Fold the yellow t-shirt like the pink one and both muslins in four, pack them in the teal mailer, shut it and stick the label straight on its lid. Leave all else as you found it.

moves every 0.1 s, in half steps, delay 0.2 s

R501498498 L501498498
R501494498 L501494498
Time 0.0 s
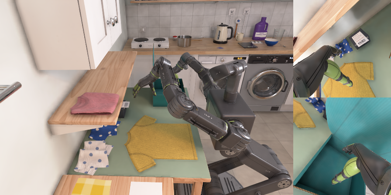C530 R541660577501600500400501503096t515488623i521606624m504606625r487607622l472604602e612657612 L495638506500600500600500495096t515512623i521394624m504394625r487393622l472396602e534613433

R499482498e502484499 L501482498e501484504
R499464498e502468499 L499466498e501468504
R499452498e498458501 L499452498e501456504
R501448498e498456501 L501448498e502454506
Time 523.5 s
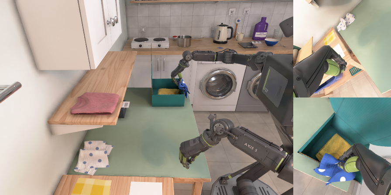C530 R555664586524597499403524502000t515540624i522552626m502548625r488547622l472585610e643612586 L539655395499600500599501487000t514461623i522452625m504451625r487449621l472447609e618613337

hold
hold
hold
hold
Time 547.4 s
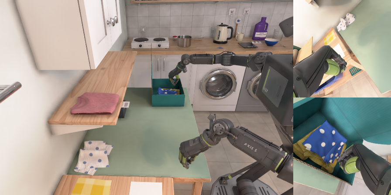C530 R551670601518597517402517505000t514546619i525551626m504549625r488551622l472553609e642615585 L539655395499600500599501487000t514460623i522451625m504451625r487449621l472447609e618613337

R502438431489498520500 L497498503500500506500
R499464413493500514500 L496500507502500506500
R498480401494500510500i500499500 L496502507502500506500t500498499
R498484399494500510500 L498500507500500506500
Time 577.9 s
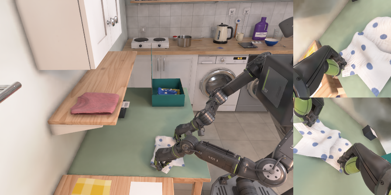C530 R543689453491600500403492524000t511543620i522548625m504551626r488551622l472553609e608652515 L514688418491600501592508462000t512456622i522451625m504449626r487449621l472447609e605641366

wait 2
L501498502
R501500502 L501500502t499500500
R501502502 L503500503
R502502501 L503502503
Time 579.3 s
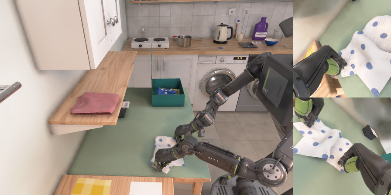C530 R543690453491600501403491525000t510548620i520543623m501551625r488547622l473549609e609652514 L514689418491600501592509462000t512453621i522454624m504449626r487453621l472451609e605641367

Rt508529484 Lm503512494
Ri498484491 L502502499
Lt509471484
Rt509529483
hold
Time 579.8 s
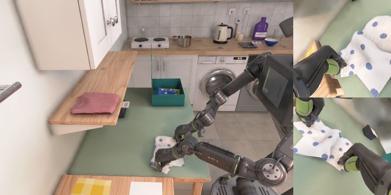C530 R543690453491600501403491525000t511550621i521543623m501551626r488547622l472549609e609652514 L514689418491600501592509462000t511451621i520455623m501450626r487453621l472451609e605641367

Lt508471483i498517491m504513493
hold
R503502505 L504504499
R508502508500498500500 L514502498499496498500t508472483
R515504510500496500500 L526502497499492498500
R518504514500496500500 L532504497500492500500
R521504515500496500500 L535504499500492500500
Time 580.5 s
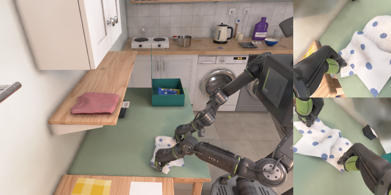C530 R543690453491600500403491524000t511550621i521544623m501551626r488547622l472549609e609652515 L515689418491600501593509463000t512449621i521455624m501450626r487453621l472451609e606642366

R520504513499494498500 L533504499501492498500
R518504514 L532506497501492498500
R518504512502496499500 L532506497499492498500
R518504514502496499500 L533506499499490498500
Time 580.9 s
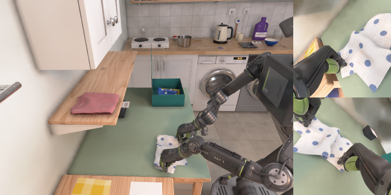C530 R547690455491600500403491520000t511550621i521544623m501551626r488547622l472549609e611653519 L521689417491600501595509469000t512449621i521454624m501450626r487453621l472451609e610644363

R518504514499496498500 L532506497499490498500
R518504514499496498500 L532506497501492498500
R520504513502494499500 L532506497502492499500
R520504513 L534506497499492498500
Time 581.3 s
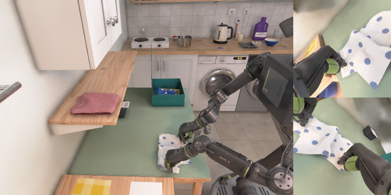C530 R550690457491600500402491517000t511550621i521544623m501551626r488547622l472549609e612654523 L527689416491600500596509475000t512449621i521454624m501450626r487453621l472451609e614646361

R520504513500496500500 L534506497499492498500
R518504514499496498500 L532506497501492498500
R518504514499494498500 L533506499501490498500
R518504514 L533506499499490498500
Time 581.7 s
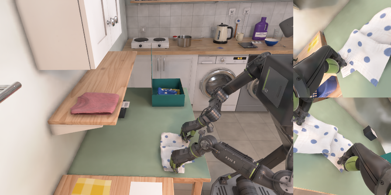C530 R553690460491600500401491514000t511550621i521544623m501551626r488547622l472549609e614655526 L533689416491600500598509480000t512449621i521454624m501450626r487453621l472451609e618647358

R518504514502496499500 L534506497499492498500
R520504511502496499500 L534506497501492498500
R520504513500496500500 L534506497501492498500
R520504513499494498500 L532506497499492498500
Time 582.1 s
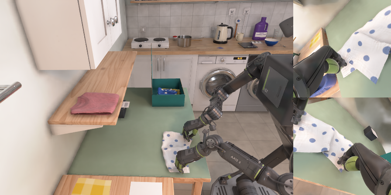C530 R556690462491600500401491510000t511550621i521544623m501551626r488547622l472549609e616655530 L539690415491600500599509487000t512449621i521454624m501450626r487453621l472451609e622649357

R518504514 L532506497499492498500
R518504514502496499500 L533506499501490498500
R518504512502496499500 L533506499501490498500m504513494
R520504511500494500500 L534506497499492498500
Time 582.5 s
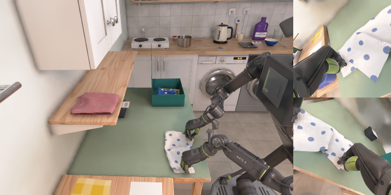C530 R560690464491600500401491507000t511550621i521544623m501551626r488547622l472549609e618656534 L545690414491600500599509493000t512449621i521454624m501450626r487453621l472451609e626650355

R520504513 L534506497499492498500
R520504513499496498500 L534506497501492498500
R518504514501496498500 L532506497501492498500
R518504512502494499500 L532506497499492498500
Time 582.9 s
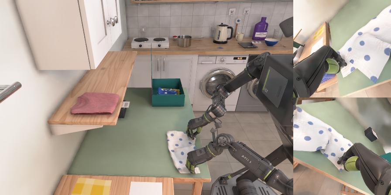C530 R563690466491600500400491503000t511550621i521544623m501551626r488547622l472549609e620656537 L551690414491600500600509499000t512449621i521454624m501450626r487453621l472451609e629651354

R520504511 L534506497499492498500
R520504513499496498500 L534506497501490498500
R520504513499496498500 L532506497501490498500
R518504512502496499500 L531506498500492500500
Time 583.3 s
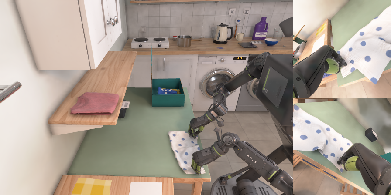C530 R567690468491600500400491500000t511550621i521544623m501551626r488547622l472549609e622656540 L557690413491600500600509505000t512449621i521454624m501450626r487453621l472451609e633652353

L520506499
R505504503499498498500
hold
hold
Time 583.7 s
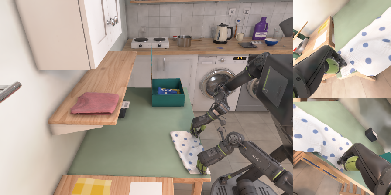C530 R569690470491600501400491497000t511550621i521544623m501551626r488547622l472549609e624656543 L562690413491600500599509510000t512449621i521454624m501450626r487453621l472451609e636653353

L504506501501500498500
hold
R505504503
R509504504 L510504499
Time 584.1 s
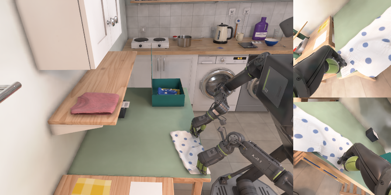C530 R569690470491600500400491497000t511550621i521544623m501551626r488547622l472549609e624656543 L562690413491600500599509510000t512449621i521454624m501450626r487453621l472451609e636653353

R514504505 L514504498499502498500
R517504508 L518504497499504498500
R519504507 L517504495
R519504507 L517504495501502498500
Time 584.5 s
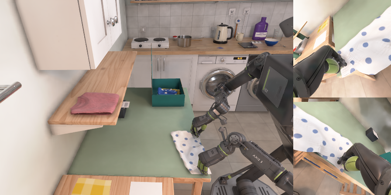C530 R571690470491600500400491497000t511551621i521544623m501551626r488547622l472549609e625656544 L564690412491600500599509509000t512449621i521454624m501450626r487453621l472451609e637653352

R519504507502500499500 L518504497501504498500
R517504508 L518504497
R517504508 L515504496499504498500
R512504507 L512504497
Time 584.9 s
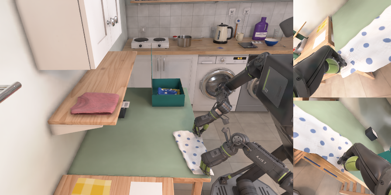C530 R574690472491600500400491497000t511551621i521544623m501551626r488547622l472549609e626656545 L567690412492600501599508506000t512449621i521454624m502450626r487453621l472451609e639652350

hold
hold
hold
hold
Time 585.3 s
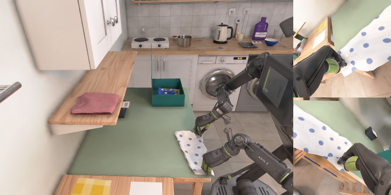C530 R575690472491600500400491496000t511551621i521544623m501551626r488547622l472549609e627656546 L568690411492600501600508505000t512449621i521454624m502451626r487453621l472451609e640651349

hold
hold
hold
hold
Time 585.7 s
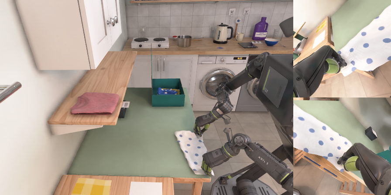C530 R575690472491600500400491496000t511551621i521544623m501551626r488547622l472549609e627656546 L568690411492600501600508505000t512449621i521454624m502451626r487453621l472451609e640651349

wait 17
R505494505501502502500 L506494498499500502500
R505484503501502504500 L506484498499502504500
R504476501499502504500 L504474501500502506500
R504474499499500504500m504487493 L504474501500502506500
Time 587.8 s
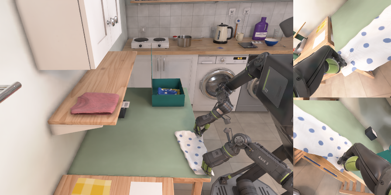C530 R576690472491600501400491497000t511551621i521543623m501551626r488547622l472549609e628656546 L568689411492600500600508505000t512449621i521454624m502450626r487453621l472451609e640651348

R504484501 L505484503
R502494501 L502494501t503505503i499497501m503500499r500496500l500497500
R501498502t504492503i500506502m503499499r500504500l500504500 Lt502507502i500497501l500496500
Rt503492503i501507502 Li501498501m502500499
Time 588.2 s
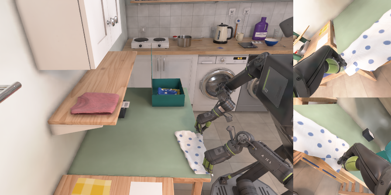C530 R576686472488599500401488497000t511551621i521543623m501551626r488547622l472549609e627656546 L569685411488599500599512503000t512449621i521454624m502450626r487453621l472451609e641650347

Rt503499500i501502501m502497498 Lt502500499i501502500m500503498
Rt502500500m501496498 Lt501501500i501501500
R502498499t502497501i501502501m500497499 Lt500504500i501498500m500501499
Rt501496501 Li501498501
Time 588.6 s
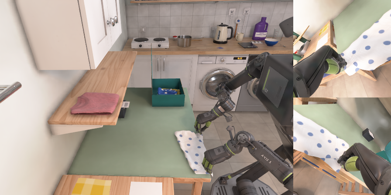C530 R576686472488599501401488497000t512549621i521547624m503553627r488551622l472553609e627656546 L569685411488599500599512503000t513451621i522452625m503449626r487449621l473447609e641650347

R502498499i501503501
hold
Ri501502501 Lt499503501
Rt500497500i502503501m500498499 Li501498501
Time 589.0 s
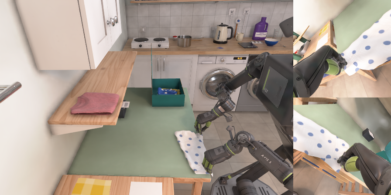C530 R576686472488599501401488497000t512548621i522547625m503552627r488551622l472553609e627656546 L569685411488599500599512503000t513452620i523451625m503449625r487449621l473447609e641650347

R504496501501502504500t500493501i502506502m500502500r499503501l499503501 L504496501501500502500t499507502i501494502m499497501r500496501l499497501
R507494502500502508500t499478503i503520504m499517502r499513502l497515503 L507494502500502508500t498523504i503481504m499488502r500486502l497485503
R509494502499502511500t499463503i502533504m499533503r499531501l499529502 L511492501499502513500t498539503i502467504m498472503r499469501l499469501
R511492503499502513500t501464501i500531501m501528500r500532499l502527499 L513492501499502513500t500537500i500469501m500466500r500468499
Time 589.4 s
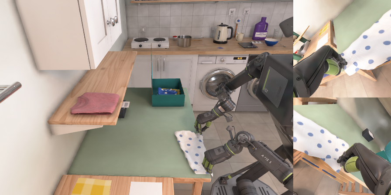C530 R576686472487599501401487498000t512546621i524549625m503552626r487552622l472554609e627656546 L569685411488599500599512503000t513453620i524450626m503449626r487448622l472446610e641650347

R511492503499502513500i499524498m502514497r501522498l502518497 L513492501499502511500t501523499i498479499m502476498l503481497
R509494504501502512500i498515498m501509497r501510498l502511497 L513492501499502511500i498487498m502488498r501490499l502490497
R507494502501502512500t501497500i498510497l501505499 L511492501501504512500t501502500i498492498
R509492502499502513500t501500500i498502498m500504499l501502499 L511492501501504512500t501500500i498496498m500499499
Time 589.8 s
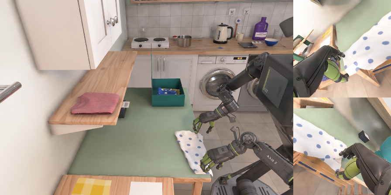C530 R577684473479598500402479499062t512507624i525583629m503584627r487585622l472584610e630657547 L571684411479598500598521502064t512494623i525415629m502414627r487414622l472415610e645649346

R509492504499502513500l500501500 L511492501499502513500t501499501i498501499
R509494504501502512500t501501500 L513492501499502513500t501500501i499503499
R509494504501502512500e503502503 L513492501501502512500i499503499
R509494502499502513500t501500501i499500499 L513494501501502512500t501499500
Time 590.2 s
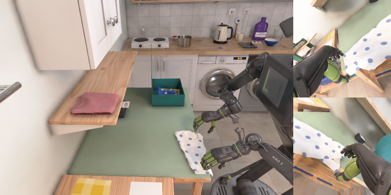C530 R578683473470595501405470501070t513504623i522589626m503589625r487589621l473588609e632658547 L572682411470596501596530500071t513496623i522408627m503411625r487411622l473409608e649648344

R509496502499502513500t501500501 L511496501499502513500t501499500m501500500
R509502504501500512500 L508500500499502513500
R507504504501500512500 L506502500499502513500
R505504503501500512500 L506504500499500513500
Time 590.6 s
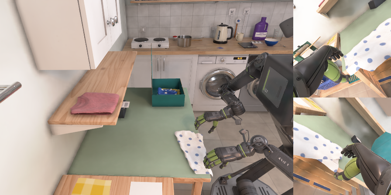C530 R580682473461592501408461502070t514504624i521589625m503589625r487589621l473590609e634659548 L574681411462592502592538498069t514495624i521411626m504411625r487411622l473409608e653648342

R507504502499500513500 L506504500501500512500
R507504502499502513500 L508504500501500510500
R507504502501502512500 L508504500499500513500
R507504502501500512500 L507504502499502513500
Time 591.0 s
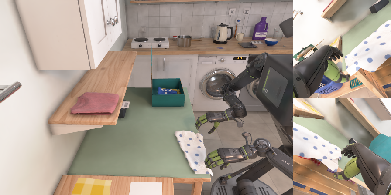C530 R581683474453588502412453502070t515505625i521589625m503589625r487589621l473590609e636660549 L575682411453588502588547498069t514495624i521411626m504411625r487411622l473409608e658648342

R507504502499500513500 L506504500501502512500e512496499
R507506502499500513500 L506504500501500512500
R505512503501500510500 L504510501499500511500
R501522504500500508500 L501520502500500508500
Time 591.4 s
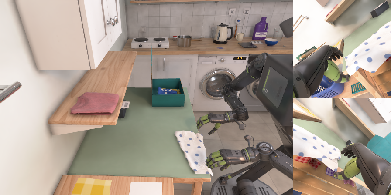C530 R582684474445584502417445503070t515505625i521589625m503589625r487589621l473590609e639661549 L576683411445584502584555497069t515495624i521411626m504411625r487411622l473409608e661648342

R497528503500500506500 L497528503500502506500
R494532502499500504500e499502498 L494532502499500504500
R494524502501500504500 L496526501501500504500
R498512501
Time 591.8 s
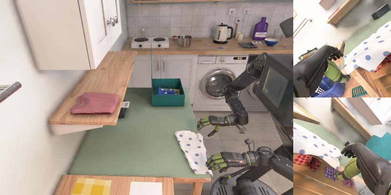C530 R582688475440580502420440503070t515505625i521589625m503589625r487589621l473590609e641661550 L576687411440580502580560497069t515495624i521411626m504411625r487411622l473409608e664649344

hold
R500498500
L500498500
hold
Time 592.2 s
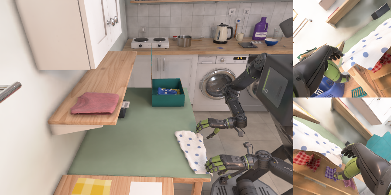C530 R581692474438579503421438503070t515505625i521589625m503589625r487589621l473590609e641661549 L575690411439579503579562497069t515495624i521411626m504411625r487411622l473409608e665651345

hold
L498498499
hold
R498498501
hold
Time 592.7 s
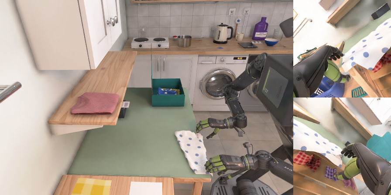C530 R581692474438579503421438503070t515505625i521589625m503589625r487589621l473590609e641661549 L575690411439579503579561497069t515495624i521411626m504411625r487411622l473409608e664651345

hold
R497504503 L496508501
R492508502 L492518502
R486508504 L486518502498500501500
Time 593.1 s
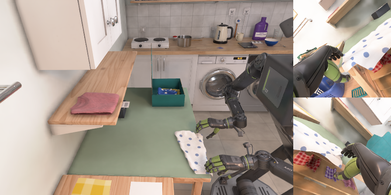C530 R581692474438579503421438503070t515505625i521589625m503589625r487589621l473590609e641661549 L575691411439579503579561497069t515495624i521411626m504411625r487411622l473409608e664651345

R484504502498500499500 L482510503
R480500501 L478504502
R478498502500500500500 L475500500
R476498502 L473498501
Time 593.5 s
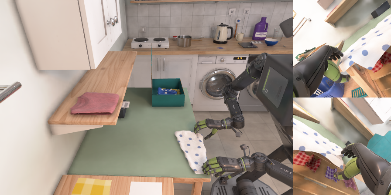C530 R577693475439579502421439504070t515505625i521589625m503589625r487589621l473590609e640661549 L571694411438579502579562497069t515495624i521411626m504411625r487411622l473409608e663653347

R478498502 L476498502
R488498501 L486498502
Le491498498
hold
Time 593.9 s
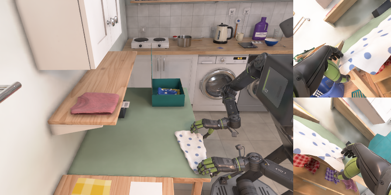C530 R572693475439579502421438503070t515505625i521589625m503589625r487589621l473590609e638661549 L566694411438579502579562497069t515495624i521411626m504411625r487411622l473409608e660654348

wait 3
L502498501
R502500501
L502498501
hold
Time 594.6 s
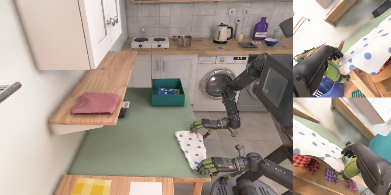C530 R572693475438579502421438503070t515505625i521589625m503589625r487589621l473590609e638661548 L566694411438579502579562497069t515495624i521411626m504411625r487411622l473409608e659654348

hold
R502496501t500504500i500494500m501495500r500495500l500496500 L502496501t500493501i500504500m500505500r500504500l500507501
Rl500496500 L502494501
R502494499t500504500i500494500m500495500r500495500l500498500 L502494501t500495500i500504500m500505500r500505500l500506500
R502494499t500504500i500495500m500495500r500495500 L502494501t500497500i500504500m500505500r500505500l500504500
R502494499t500504500i500495500m500495500r500495500l499503498 L504492499t500497500i500505500m500505500r500505500l500505500
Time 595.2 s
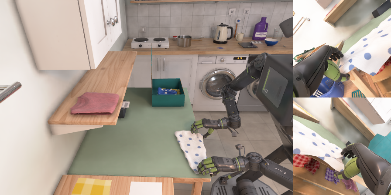C530 R573693475439579502421438503063t515508625i521584625m504585625r487585621l473584610e638661549 L566694411438579502579562497061t515490625i521414626m504415625r487414622l473415609e659654348

R504494501t500504500i500495500m500495500r500495500l499503498 L504492499t500497500i500505500m500505500r500505500l500505500
R504494501t500504500i500495500m500495500r500495500l499508498 L502494501t500497500i500505500m500505500r500505500l500505500
Rt500504500i500495500m500495500r500495500e494496502 L502494501t500496500i500505500m500505500r500505500l500505500
R502496501t500504500i500495500m500495500r500495500 L504494501t500496500i500505500m500505500r500505500l500505500
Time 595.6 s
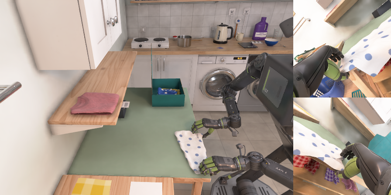C530 R573692475439579502421438503052t515512625i521578625m504579625r487579621l474583611e638661549 L567692411438579502579562497051t515487625i521420626m504421625r487420622l473421609e660653347

R504496501t500504500i500496500m500495500r500495500 L506494500t500496500i500505500m500505500r500506500l500505500
R506496500t500504500i500496500m500495500r500495500 L506494500t500495500i500506500m500505500r500506500l500505500
R506496500t500505500i500496500m500495500r500495500 Lt500495500i500506500m499505500r500506500l499505500
R506496500t500505500i500496500m500495500r500495500 L504496501t500495500i500506500m499505500r500506500l499505500
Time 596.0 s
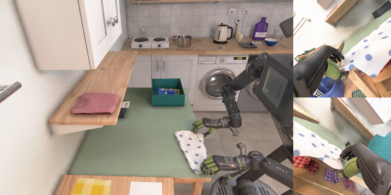C530 R574691475438579502421438503041t515517625i521572625m504573625r487573621l472590609e637660549 L568692411438579502579562497040t515482625i521426626m505427625r487427622l473428609e660653347

R506496500t500504500i500496500m500495500r500495500 L506494500t500495500i500506500m500505500r500506500l500505500
Rt500504500i500496500m500495500r500495500 L506494500t500500499i500506500m500505500r500506500l500505500
R504496501t500505500i500496500m500495500r500495500 L504494501t500502500i500506500m500505500r500506500l500505500
R506496500t500505500i500496500m500495500r500495500 L504496501t500502500i500506500m500505500r500506500l500505500
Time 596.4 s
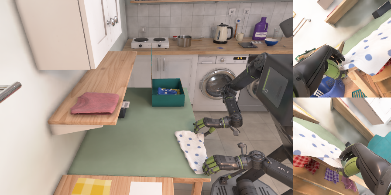C530 R575691475439579502421438503030t515522625i521567625m504567625r488566621l472591609e638660549 L569691411438579502579562497028t515477625i521434626m504434625r487434622l472434609e660653347

R506496500t500505500i500496500m500495500r500495500 L504496501502500499500i500506500m500505500r500506500l500505500
R504496501t500505500i500495500m500495500r500495500 L506494500i500506500m500505500r500506500l500505500
R504496501t500505500i500495500m500495500r500495500 L506494500i500507500m500505500r500506499l500505500
R504498501t500504500i500495500m500494500r500495500 L504496501i500507500m500506500r500506499l500505500
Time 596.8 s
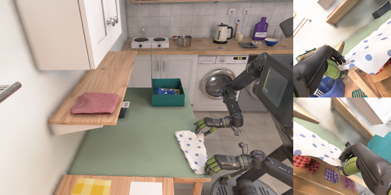C530 R576690475439579502421438503018t515528625i521562625m504560626r488560621l472591609e638660549 L570690411439579502579561497022t515478625i521441626m504440625r487442622l472441609e661652346

R504498501t500505500i500495500m500494500r500495500 L504496501i500507499m500506500r500506500l500505500
R504496501t500505500i500495500m500494500r500495500 L506494500i500506498m500506500r500505500l500505500
R506496500t500505500i500495500m500494500r500495500 Lm500506500l500504500
Rt500505500i500495500r500495500 L502498501t501491499i499502499m500501499
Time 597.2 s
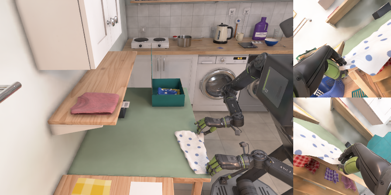C530 R577690475439579502421438503006t515534625i521556625m504553626r488554622l472590609e639660549 L570690411439579503579561497014t515478625i521450626m504447626r487450622l472447609e662652346

Rt500505500i500494499m500497499r500496500 L502498501t502478495i499508497m501503497
Rt499506499 Lt500490500i500500501m500502500
Rt500508499 Lt499499501i500497501
Rt500511497i499494498m500497499 Lt501486496i498506497m500503499
